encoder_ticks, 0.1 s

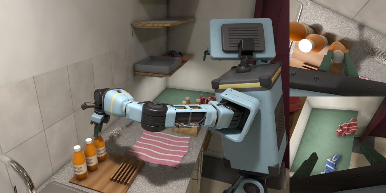R joints 18 121 11 109 87 -85 77, 407 -550 1284, 35 -50 -79, -82 -58 0, 110. L joints 116 57 -102 69 -92 80 -145, 582 503 1082, 23 10 -97, 39 -92 0, 29. Torso joints 493. Base. Camera -213 1161 1659, 56 -75 -36, -81 -59 -2
2252,3421,2174,3283,3042,1084,2920,110,3366,2695,891,2834,1007,2954,398,29,493,0,0,2048

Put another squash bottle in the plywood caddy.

2255,3419,2172,3284,3041,1083,2920,110,3382,2698,896,2843,1007,2973,402,0,493,0,0,2048
